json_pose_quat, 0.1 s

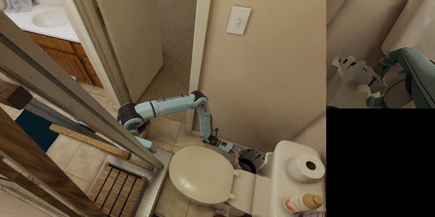R 483 -721 340, -7 -72 -69, -8 -69 72, 60, tips 15 9 125, 23 84 126, 6 84 125, -10 40 66, -21 39 60. Camera -135 -476 1705, 49 25 -84, 37 -93 -6
{"arm": {"position": [0.483, -0.721, 0.340], "rotation": [0.391, 0.919, -0.050, -0.019], "gripper": 0.060, "thumb": [0.015, 0.009, 0.125], "index": [0.023, 0.084, 0.126], "middle": [0.006, 0.084, 0.125], "ring": [-0.010, 0.040, 0.066], "little": [-0.021, 0.039, 0.060]}}

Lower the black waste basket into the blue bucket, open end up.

{"arm": {"position": [0.483, -0.722, 0.337], "rotation": [0.390, 0.919, -0.050, -0.019], "gripper": 0.059, "thumb": [0.015, 0.010, 0.125], "middle": [0.006, 0.085, 0.125], "ring": [-0.010, 0.040, 0.065]}}
